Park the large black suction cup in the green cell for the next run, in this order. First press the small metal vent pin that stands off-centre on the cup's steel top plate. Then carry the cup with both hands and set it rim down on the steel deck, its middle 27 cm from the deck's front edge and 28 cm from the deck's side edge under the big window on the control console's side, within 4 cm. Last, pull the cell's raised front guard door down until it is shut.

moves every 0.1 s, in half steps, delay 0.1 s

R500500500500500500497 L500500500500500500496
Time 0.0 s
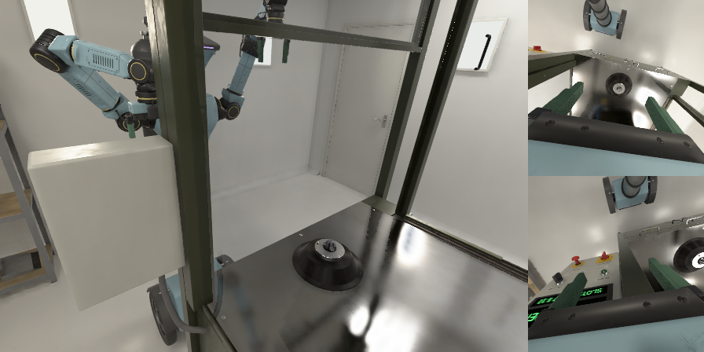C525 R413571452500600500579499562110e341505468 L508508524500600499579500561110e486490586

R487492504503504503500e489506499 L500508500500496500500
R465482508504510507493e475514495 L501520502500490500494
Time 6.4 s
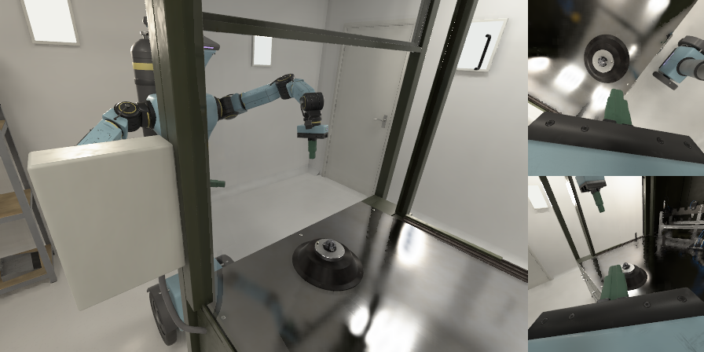C525 R471619481600509502502498400000e351598446 L554595494510599487414515548000e528534573

R608512472521530508500e621510501 L538532474497472503500e502534466
R607506466523530508500e612508511 L534534475498472501500
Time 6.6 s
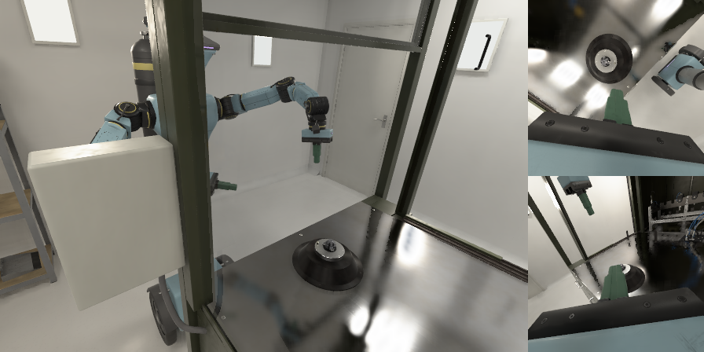C525 R480620479599511494494504400000e358599446 L557598492509599486410514542000e528536571

R603502461523530508500e604508519 L532532474498472499500
R599496454524530510500e598498521 L532536474496472501500
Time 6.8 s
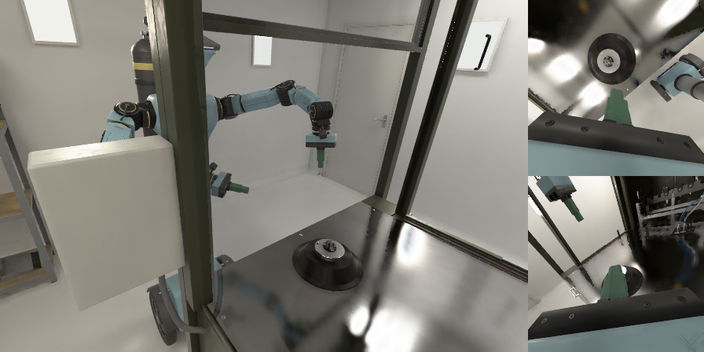C525 R495621474597516482480514403000e376600448 L562603489511599487405514529000e527541565

R591494454524528510500 L530538474496474501500
R573494464519522509500 L525532480498480501500
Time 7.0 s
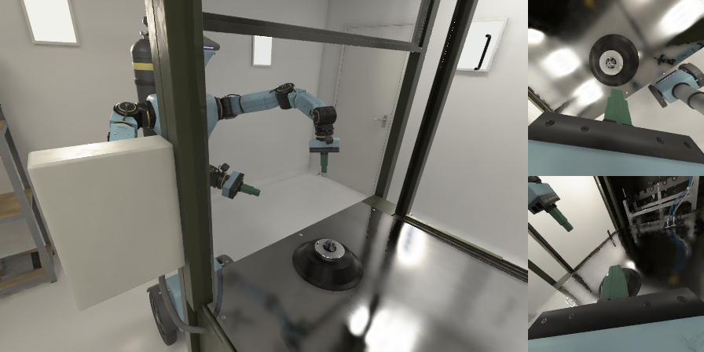C525 R505621469594522474469521407000e386599450 L565607486511599487403513519000e527544560

R551494474514516506500 L514524485498486501500
R525496484 L504512493
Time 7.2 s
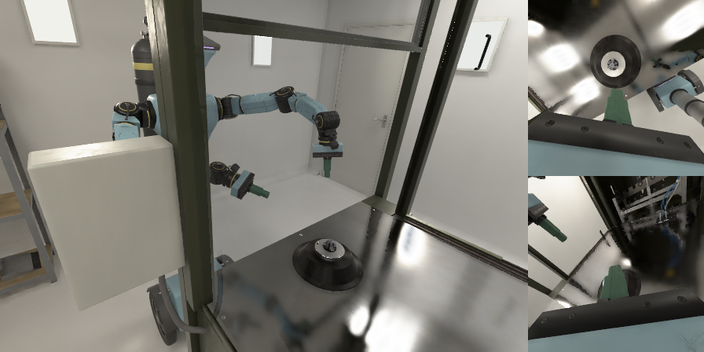C525 R511620466591526469463525411000e392598452 L567610484511599487402513513000e526547557

L501502498499498498500
hold
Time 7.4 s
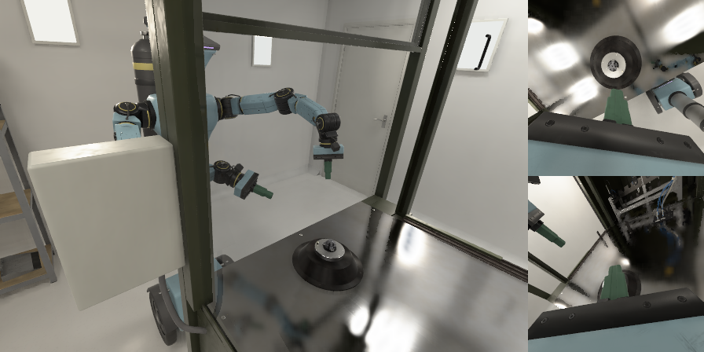C525 R512620465591527469462525411000e393598452 L567610484512598487402513512000e526547557

hold
hold
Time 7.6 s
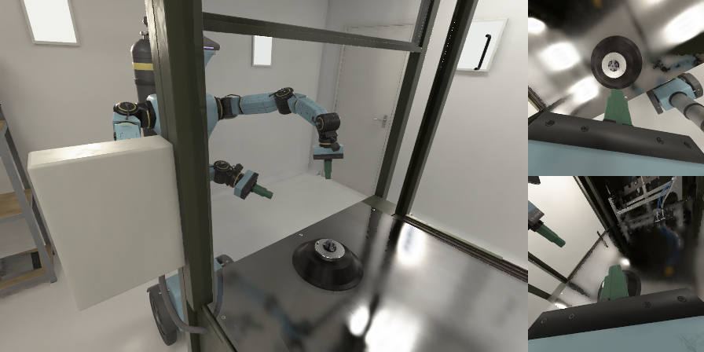C525 R512620465591527469462525411000e393598452 L567610484512598487402514512000e526547557

Re493528512
Re487556525
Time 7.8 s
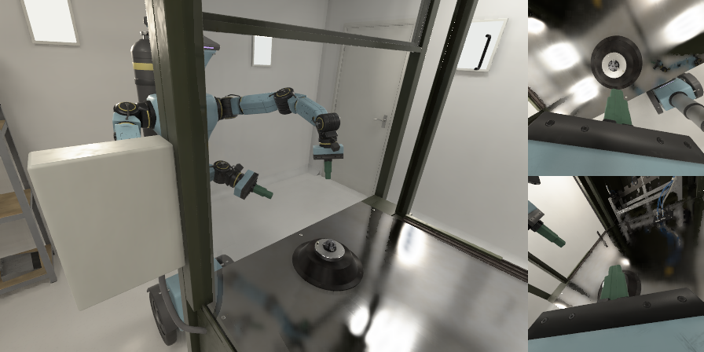C525 R512620465591527469462526411000e392600453 L567610484512598487402514512000e526547557

Re487564533
R501502502e490562536
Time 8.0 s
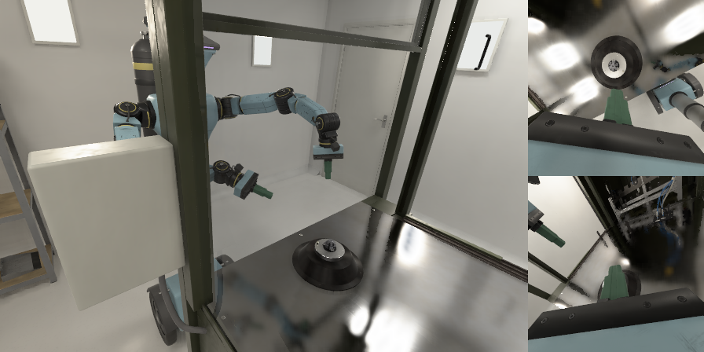C525 R512620465591527469462526411000e391607457 L567610484512598487402514512000e526547557

Re492560542
Re493558546
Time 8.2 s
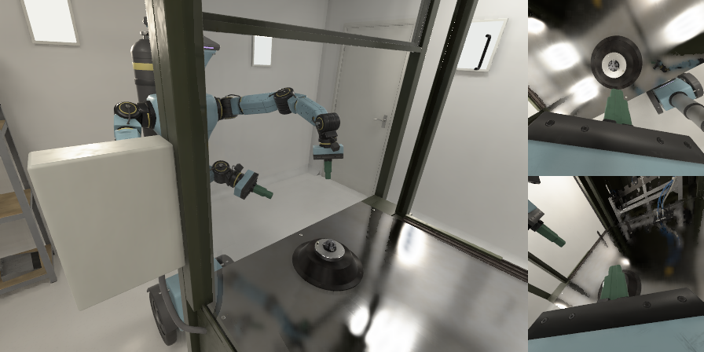C525 R512620465591527469462526411000e390613461 L567610484512598487402514512000e526547557

R498500501e496554549
Re497552553
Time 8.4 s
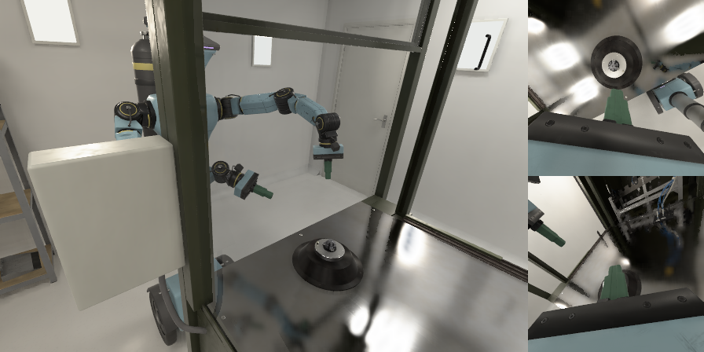C525 R512620465591527469462526411000e390616464 L567610484512598487402514512000e526547557

R500502500e500538544
R500502500e502516520
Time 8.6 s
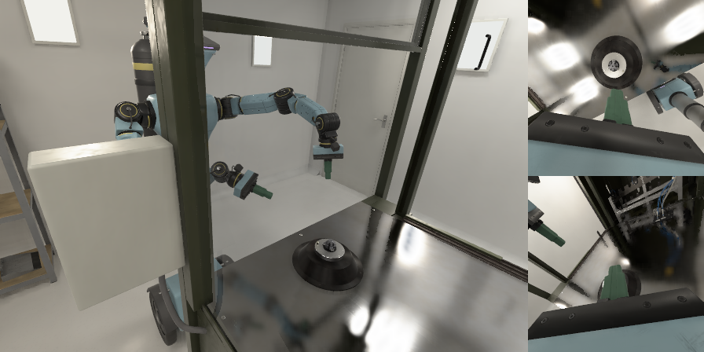C525 R512620465591527469462526411000e389624471 L567610484512598487402514512000e526547557

Re502504506 L500500500
hold
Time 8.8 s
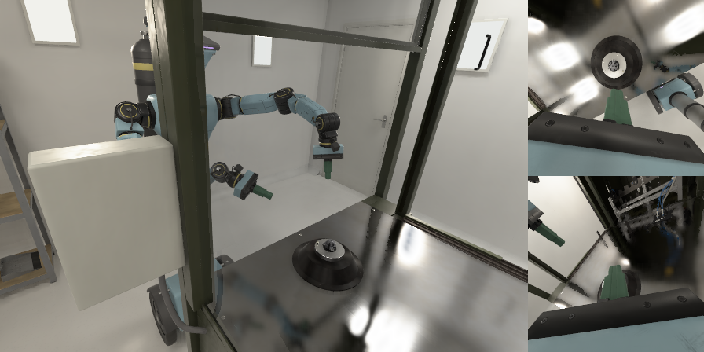C525 R512620465591526469462526411000e389624472 L567610484512598487402514512000e526547557

hold
hold
R500504500 L500504500
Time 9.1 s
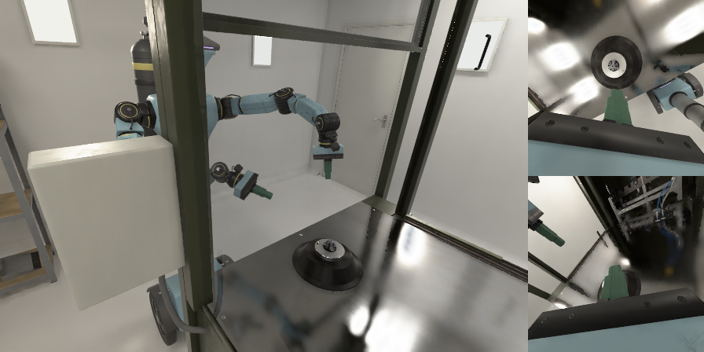C525 R512620465591526469462526411000e389624472 L567610484512598487402514512000e526547557

R500510500e502510499 L500510500e500510500
R500520500e502520499 L500520500e500522500
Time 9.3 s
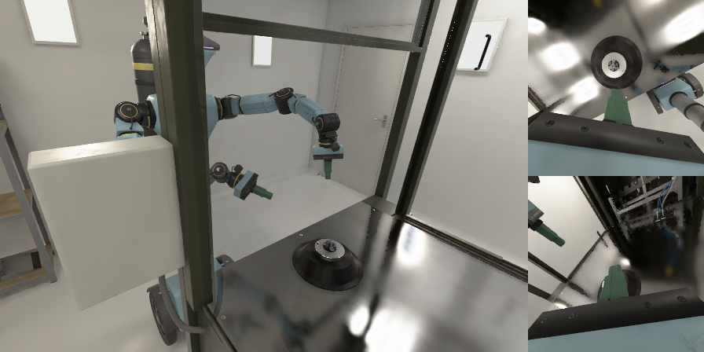C525 R512621465591526469462526411000e389624472 L567611484512598487402514512000e526547557

R500528500e502530499 L500530500e500530500
R500536500e502536499 L500536500e500536500
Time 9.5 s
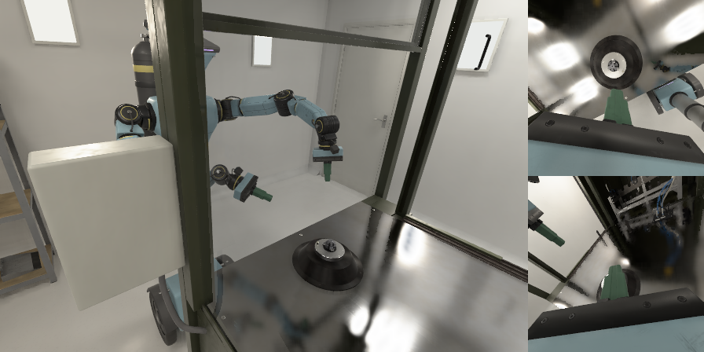C525 R512624465591526469462526411000e389628472 L567614484512598487402514512000e526551557

R500544500e501542502 L500544500e500542500
R500550500e499544502 L500550500e500546500
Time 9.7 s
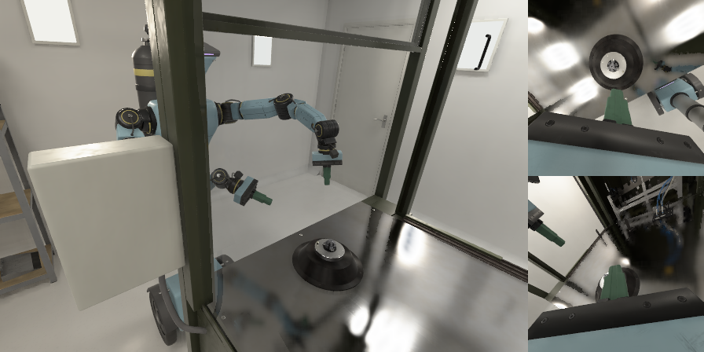C525 R512628465591526469462526411000e389630472 L567618484512598487402514512000e526553557

R500552500e499544502 L500552500e500546500
R500546500e501542502 L500546500e500544500
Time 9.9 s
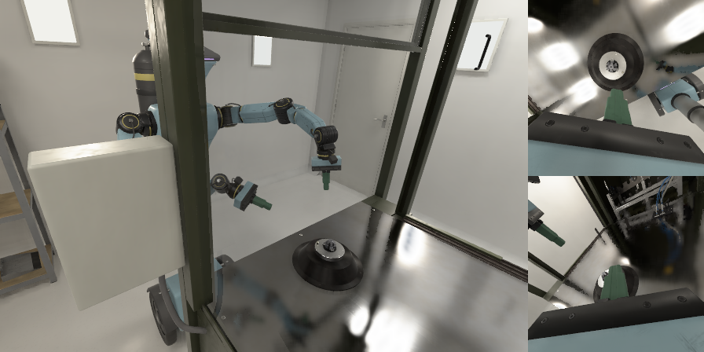C525 R512635465591526469462526411000e389638472 L567625484512598487402514512000e526561557

R500540500e502540499 L500540500e500540500
R500538500e502540499 L500538500e500540500
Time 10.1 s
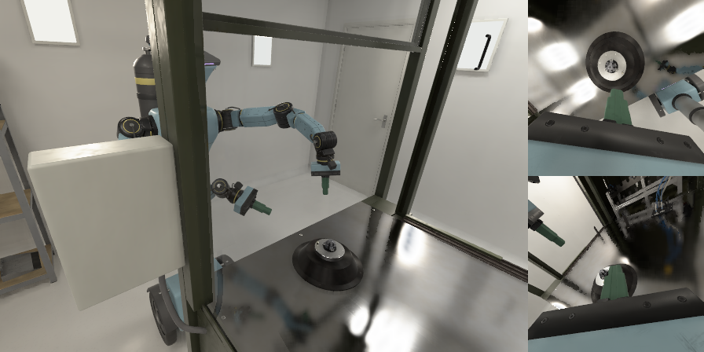C525 R512638465591526469462526411000e389640472 L567629484512598487402514512000e526563557

R500542500e502540499 L500540500e500542500
R500542500e501542502 L500544500e500542500
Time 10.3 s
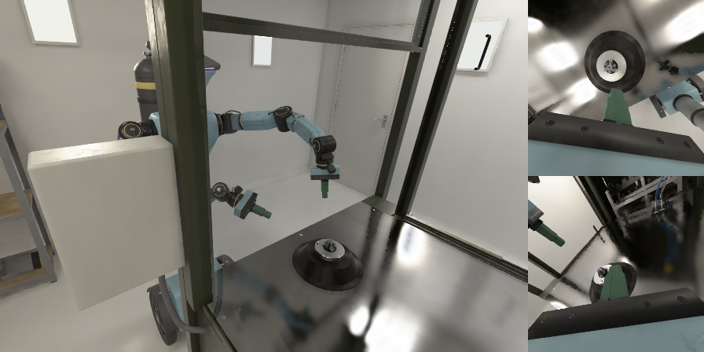C525 R512644465591526469462526411000e389647472 L567634484512598487402514512000e526570557

R499540498e500540500 L500542500e500540500
R500538500e502538499 L500538500e500540500
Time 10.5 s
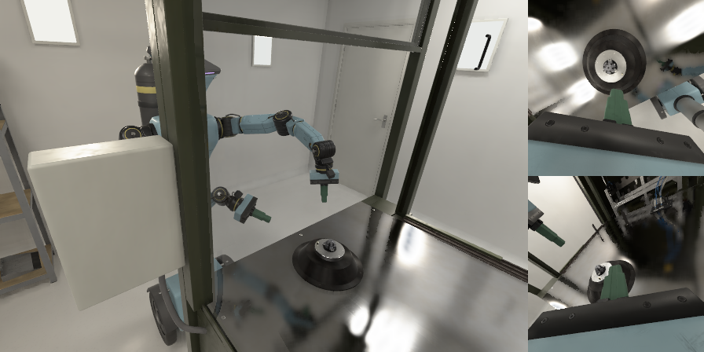C525 R512649465591526469462526411000e389651472 L567639484512598487402514512000e526575557

R500536500e502538499 L500534500e500538500
R500540500e502540501 L500540500e500540500
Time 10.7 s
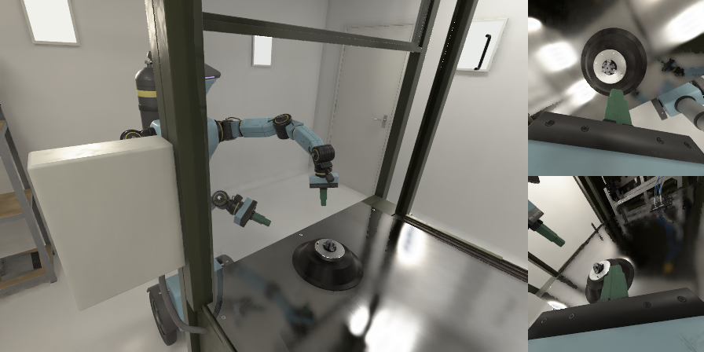C525 R512652465591526469462526411000e389653472 L567642484512598487402514512000e526577557

R500540500e502540499 L500540500e499540498
R500542500e502540499 L500542500e499542498
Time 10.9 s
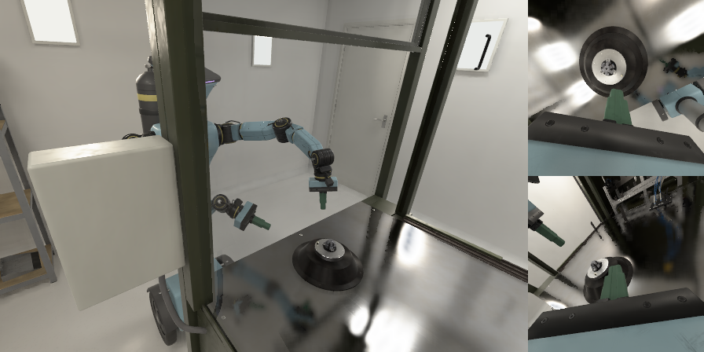C525 R512656465591526469462526411000e389658472 L567646484512598487402514512000e526581557

R500540500e502540499 L500538500e500540500
R500540500e500540500 L500540500e500542500
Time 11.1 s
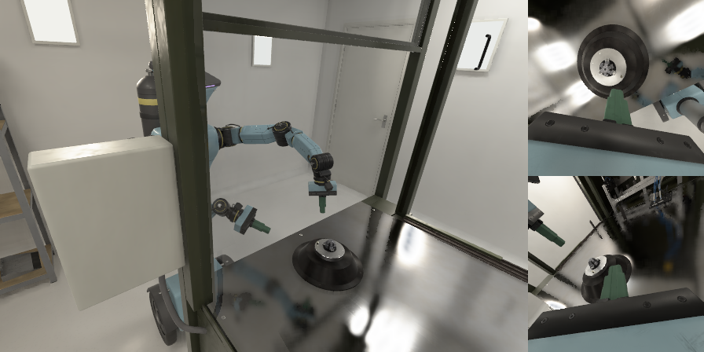C525 R512662465591526469462526411000e389665472 L567652484512598487402514512000e526588557

R500542500e501540502 L500542500e500542500
R500538500e500538500 L500540500e500538500
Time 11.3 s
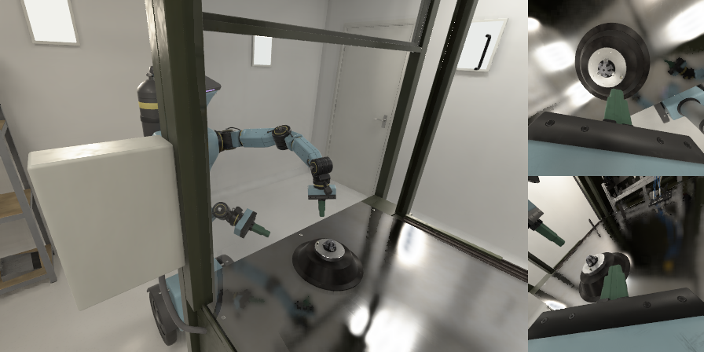C525 R512666465591526469462526411000e389669472 L567656484512598487402514512000e526592557

R500538500e502538499 L500538500e500538500
R500540500e502540499 L500538500e500540500
